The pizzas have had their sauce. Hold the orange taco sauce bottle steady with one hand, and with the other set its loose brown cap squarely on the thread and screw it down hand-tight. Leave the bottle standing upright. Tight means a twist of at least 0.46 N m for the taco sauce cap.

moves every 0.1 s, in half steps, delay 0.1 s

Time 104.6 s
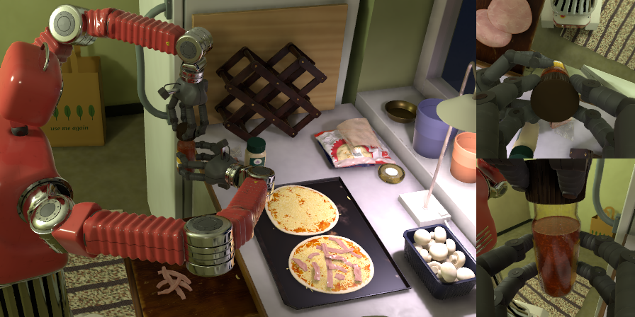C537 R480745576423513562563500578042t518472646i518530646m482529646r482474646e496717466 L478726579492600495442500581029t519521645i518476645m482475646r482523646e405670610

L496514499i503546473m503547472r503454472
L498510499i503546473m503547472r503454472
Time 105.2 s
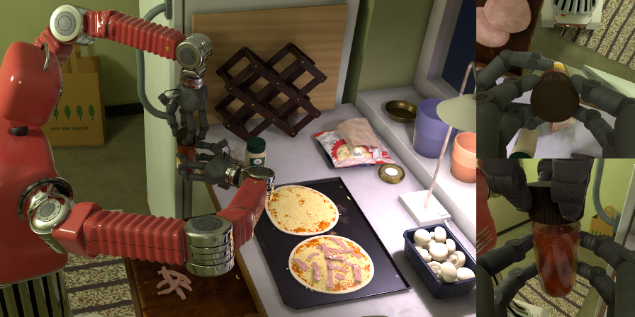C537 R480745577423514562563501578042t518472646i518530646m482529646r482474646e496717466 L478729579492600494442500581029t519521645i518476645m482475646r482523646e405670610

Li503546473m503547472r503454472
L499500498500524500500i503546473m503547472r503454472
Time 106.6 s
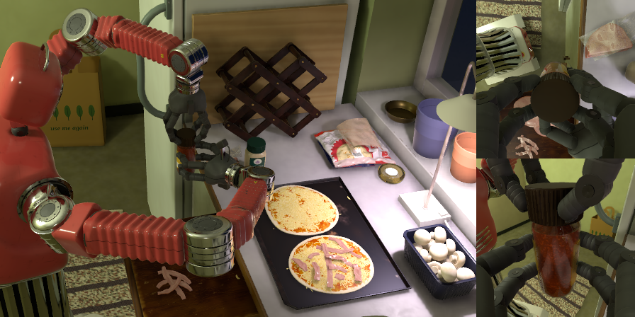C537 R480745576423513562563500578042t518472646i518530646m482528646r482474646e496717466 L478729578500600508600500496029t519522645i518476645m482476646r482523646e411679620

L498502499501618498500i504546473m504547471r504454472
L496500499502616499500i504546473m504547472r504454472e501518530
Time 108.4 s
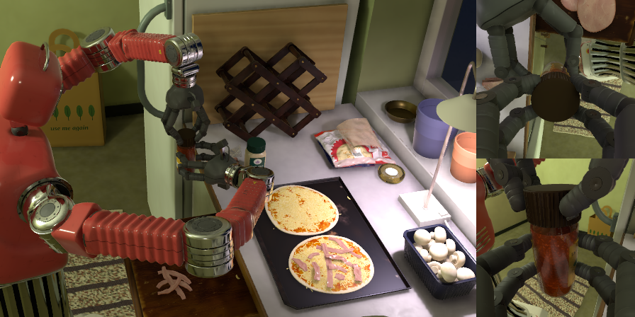C537 R480745577424514564564501577041t518471647i518528644m482526644r482472647e495717465 L478729578503600491407500464030t520522646i518476645m482477645r482523645e418698634

Li504546473m504545472r504454471
R497496497 Li504546473m504545472r504454471
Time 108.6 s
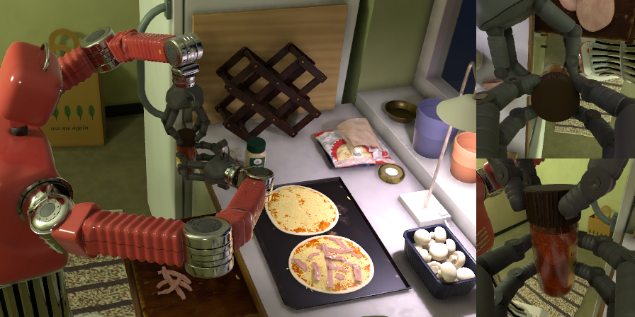C537 R480745577424514564565501576041t518471647i518528644m482526644r482472647e495717465 L478729578503599491407500464030t520522646i518476645m482477645r482523645e418698634

Lt499483494i503526491m503526490r503474490
L501498498t500501500i500501500m500501500r500499500
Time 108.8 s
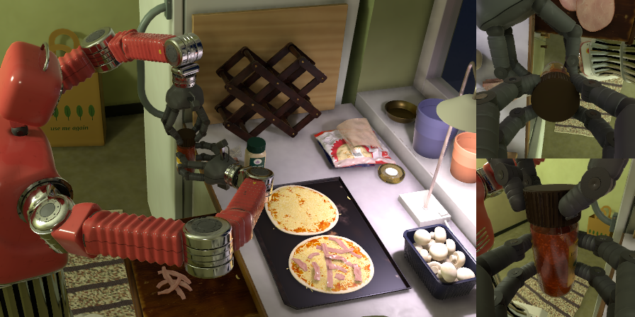C537 R480745577424514564565501576041t518471647i518528645m482526644r482472647e495717465 L478729578503599491407500464030t520522646i518476645m482477645r482523645e418698634

Li500500501m500499500r500500501
L498498499i500500499r500499500
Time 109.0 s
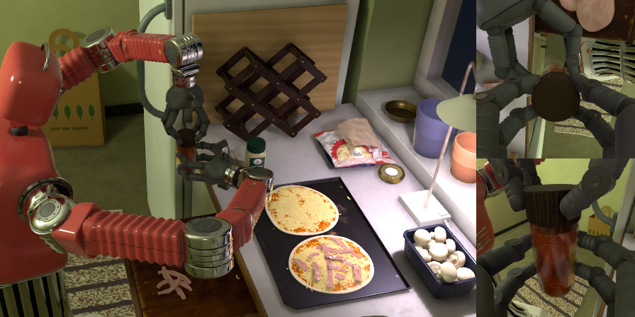C537 R480745576424514563564501577041t518471647i518528645m482526644r482472647e495717465 L478729578503600491407500464033t521524646i518475646m482477645r482526646e418698634

Lt499500500i500500499m500499500r500498500
Li500499500m500499500r500499499
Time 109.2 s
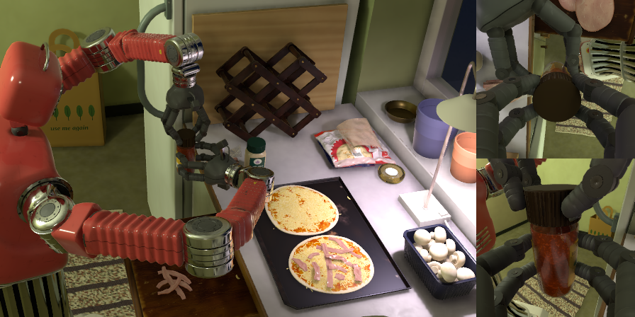C537 R480745576423514563563501578041t518471647i518528645m482526645r482472647e496717465 L478729578503600491406500466033t520524646i518475646m482475645r482527647e418698634

R498496499 L500494500t499505500i500495500m500495500r500502499e499494498
Rm500455477r500549472 L498484499t498510500i500491501m500489501r500507500e494480494
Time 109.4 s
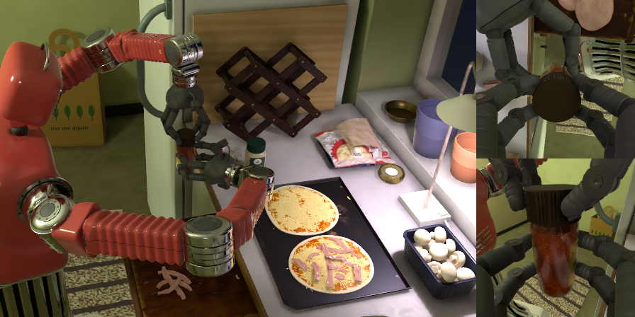C537 R480745576423514562563501578041t518471646i518528645m482527645r482472647e496717466 L478729578503600491406500466035t520525646i518474646m482475645r482528646e418698634

L498466501t498514500i500491501m500487501r500510500e487462488
L497444503t499509500m500493501e487458481
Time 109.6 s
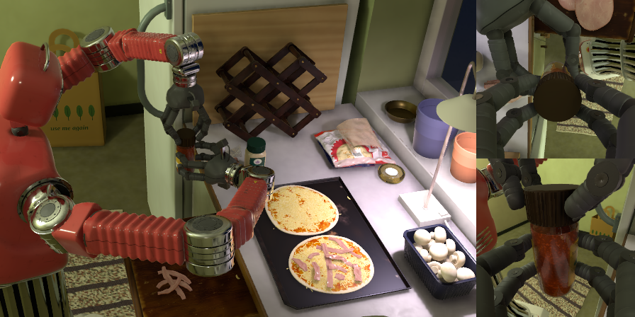C537 R480745577423514562562501578041t518471646i518528645m482527645r482472647e496717466 L478728578503600491406500466047t519532646i518469646m482469646r482531646e416694633

R501496496 L495430503t500503500r500504500e485452474
R509498490500502500500 L495426503t500499500i500498500r500500501e482450469
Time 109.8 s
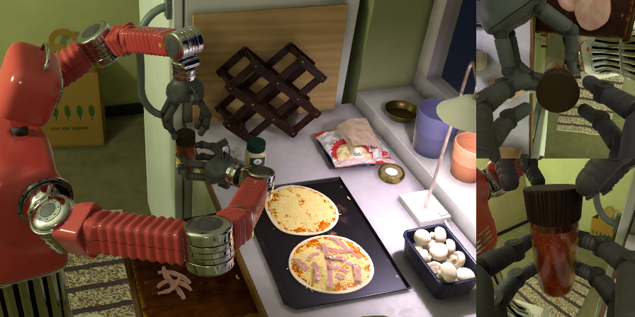C537 R480745576422514562562500578041t518471646i518528645m482527645r482472647e496717466 L478722579503600491406500467056t518538646i518465647m482464647r482537646e415690631

R524496482500506500500 L495434503r500499500e488460471
R540494472500512500500 L496452501r500499500e496478478
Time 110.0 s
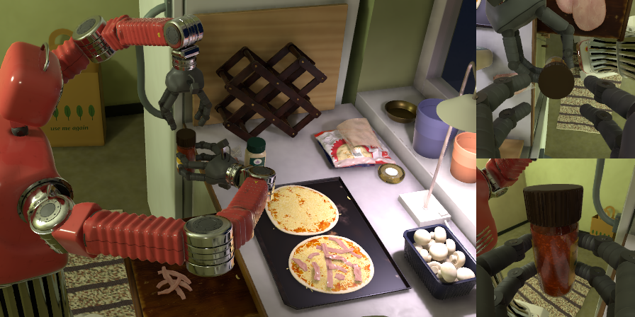C537 R481745575423514562563501578041t518471646i518528645m482527645r482472647e495717464 L478714579503600491406500467056t518537646i518465647m482464647r482537647e413685628

R560494462500516500500 L498474501e499490489
R577494453500520500500
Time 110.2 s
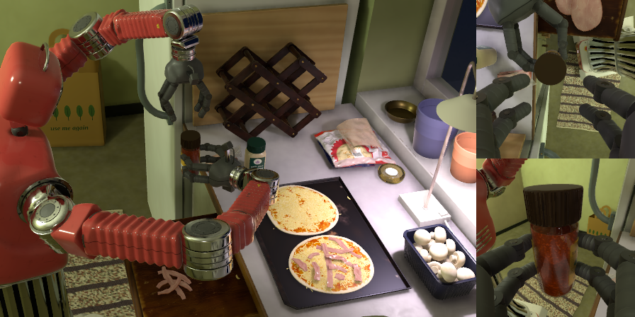C537 R486745573426514566567501575041t518471646i518528645m482527645r482472647e494718461 L478710580503600491406500467057t518537646i518464647m482464647r482536646e413684626

R595492450500524500500 L499494498
R611494450501528498500e486506471
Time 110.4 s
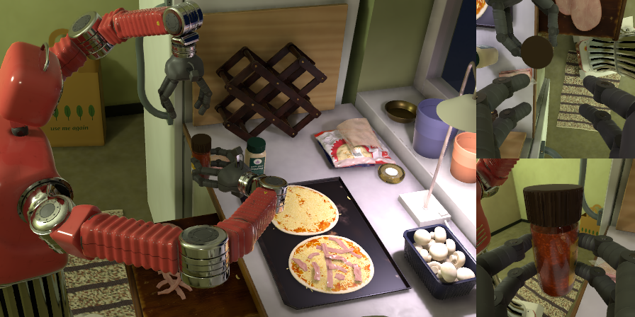C537 R495744568431514571572501570041t518471646i518528645m482527645r482472647e492719457 L478710580503600491406500467057t518537646i518464647m482464647r482536646e413684626

R622494464500530500500e496500493
R623492487500530500500 L498498499
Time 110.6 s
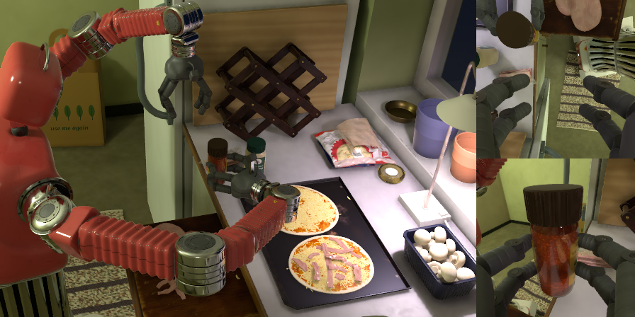C537 R507744563439514578579500562041t518471646i518528645m482527645r482472647e492719455 L478710580503600491406500467057t518537646i518464647m482464647r482536646e413684626

R619492520500528500500
R610494550500528500500
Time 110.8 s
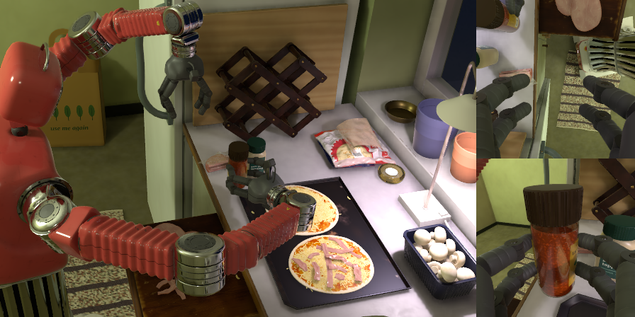C537 R520744563447514584585501553041t518471646i518528645m482527645r482473647e494719459 L478710580503600491406500467057t518537646i518464647m482464647r482536646e413684626

R598496576502530501500
R585502591502530499500
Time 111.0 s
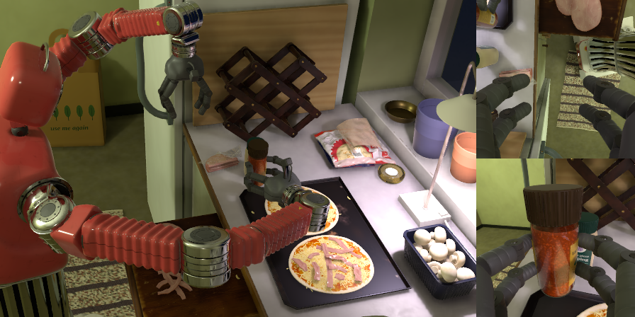C537 R534744571458514590591501543041t518471646i518528645m482527645r482473647e497720466 L478710580503600491406500467057t518537646i518464647m482464647r482536646e413684626

R569514588501528498500
R551528578500524500500t500536483i500454477r500549471
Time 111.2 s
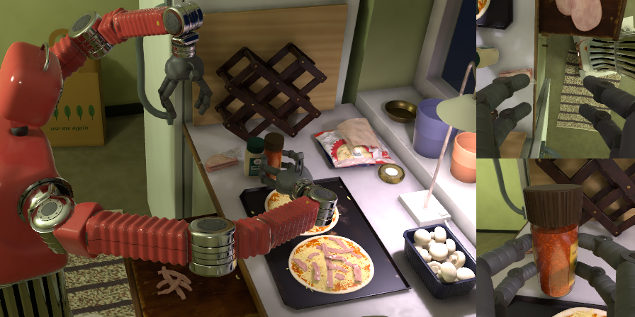C537 R541744578464513593593500536041t518471646i518528645m482527645r482473647e499721474 L478710580503600491406500467057t518537646i518464647m482464647r482536646e413684626

R534536561500520500500e513514546
R515538540500512500500
